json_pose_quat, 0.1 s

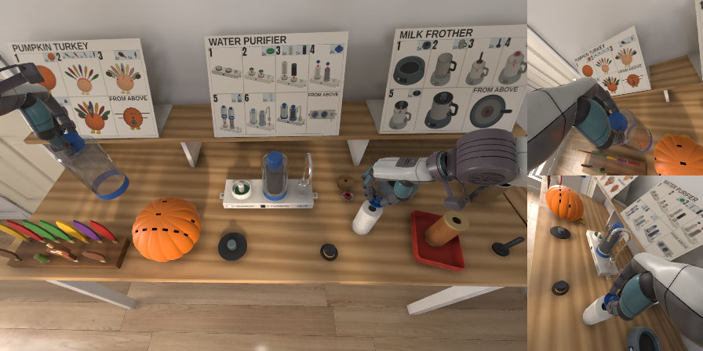R 520 -279 185, 0 0 -100, 86 50 -1, 18, tips 22 38 153, 30 75 154, 6 77 155. L 764 413 404, 1 0 -100, -99 -17 -1, 37, tips 22 -29 153, 30 -88 155, 5 -84 154. Camera 272 104 741, 60 -15 -79, -30 -95 -4
{"right": {"position": [0.520, -0.279, 0.185], "rotation": [0.000, -0.498, -0.867, 0.003], "gripper": 0.018, "thumb": [0.022, 0.038, 0.153], "index": [0.030, 0.075, 0.154], "middle": [0.006, 0.077, 0.155]}, "left": {"position": [0.764, 0.413, 0.404], "rotation": [0.001, -0.765, 0.645, -0.004], "gripper": 0.037, "thumb": [0.022, -0.029, 0.153], "index": [0.030, -0.088, 0.155], "middle": [0.005, -0.084, 0.154]}}

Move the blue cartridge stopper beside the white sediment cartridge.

{"right": {"position": [0.521, -0.278, 0.168], "rotation": [-0.001, -0.498, -0.867, 0.001], "gripper": 0.003, "thumb": [0.022, 0.047, 0.151], "index": [0.030, 0.069, 0.153], "middle": [0.006, 0.074, 0.154]}, "left": {"position": [0.763, 0.413, 0.405], "gripper": 0.022, "thumb": [0.025, -0.059, 0.144], "index": [0.029, -0.065, 0.148], "middle": [0.005, -0.079, 0.153]}}
